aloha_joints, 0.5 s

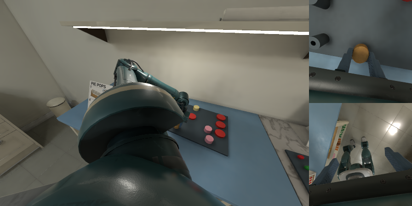R joints 128 41 -92 116 -54 97 -103, 327 -131 403, 0 0 -100, 0 -100 0, 110. L joints 85 95 -115 115 -107 63 -110, 299 464 53, 3 5 -100, 71 -70 -2, 36. Torso joints 482. Base. Head 75 39. Camera 51 83 571, 20 76 -62, 97 -25 0
[1.487, 1.659, -2.001, 2.011, -1.868, 1.103, -1.914, 0.33, 2.240, 0.710, -1.609, 2.021, -0.937, 1.701, -1.796, 1.00, 0.482, 0.000, 0.000, 0.000, 1.316, 0.674]

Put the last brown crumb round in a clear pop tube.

[1.600, 1.912, -1.843, 1.963, -1.737, 1.337, -2.158, 0.29, 2.241, 0.709, -1.608, 2.019, -0.936, 1.703, -1.796, 1.00, 0.481, 0.000, 0.000, 0.000, 1.314, 0.674]
